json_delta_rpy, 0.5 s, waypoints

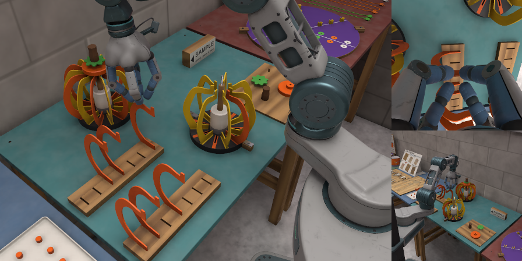R 597 -107 187, -16 6 -98, -40 91 12, 19, tips 0 -19 157, 19 0 158, 0 19 157, -18 0 157. Base. Camera 249 542 748, 22 -70 -69, -95 -30 1

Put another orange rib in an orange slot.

{"arm": {"position": {"x": 1.2, "y": 0.0, "z": -21.8}, "rotation": {"roll": 0.2, "pitch": -0.2, "yaw": 0.1}, "grip": 0.11, "thumb": {"thumb_x": 0.0, "thumb_y": 0.5, "thumb_z": 0.0}, "index": {"index_x": -0.1, "index_y": 0.0, "index_z": 0.0}, "middle": {"middle_x": 0.0, "middle_y": -0.6, "middle_z": 0.0}, "ring": {"ring_x": 0.6, "ring_y": 0.0, "ring_z": 0.0}}, "base": {"forward": 0.1, "left": 0.0, "turn_left": 0.0}}
